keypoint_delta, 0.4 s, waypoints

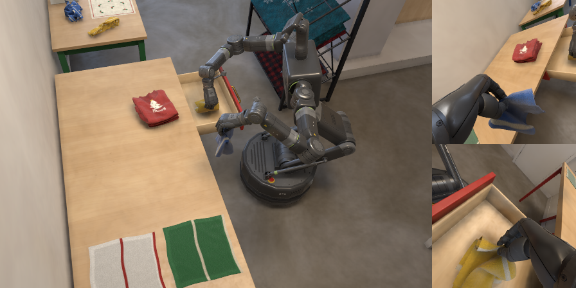R 70 1651 1588, -9 98 20, 39 22 -90, 0, tips 14 35 126, 23 50 126, 3 51 127, -13 47 121, -27 49 109. L 122 1361 1158, -13 99 4, 95 14 -29, 0, tips 14 -44 122, 16 -59 125, 4 -59 126, -12 -53 122, -28 -54 110. Base. Camera 2383, 5 78 62, 100 -6 0

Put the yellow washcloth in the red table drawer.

R512519481510507475507502483t503520493i498489496m501493497r500500500l500500500 L500500500t506471484i504522491m501513494r500501500l500500500 B500500500
